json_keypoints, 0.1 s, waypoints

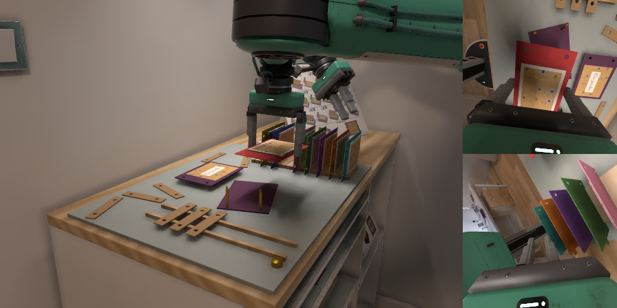R 422 26 170, -61 28 -74, 69 -27 -67, 22. L 495 262 118, 1 0 -100, 100 4 1, 104. Base. Camera 94 936 335, 59 -76 -29, -79 -61 0
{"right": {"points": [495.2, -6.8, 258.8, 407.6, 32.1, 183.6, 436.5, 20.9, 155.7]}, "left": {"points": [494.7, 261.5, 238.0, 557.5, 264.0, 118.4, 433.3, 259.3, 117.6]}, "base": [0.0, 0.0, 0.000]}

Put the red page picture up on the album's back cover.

{"right": {"points": [485.8, -2.7, 263.2, 405.9, 24.2, 175.3, 439.2, 14.4, 152.0]}, "left": {"points": [510.7, 273.8, 228.0, 569.6, 285.4, 108.3, 452.9, 262.3, 107.7]}, "base": [0.1, -0.5, 0.000]}
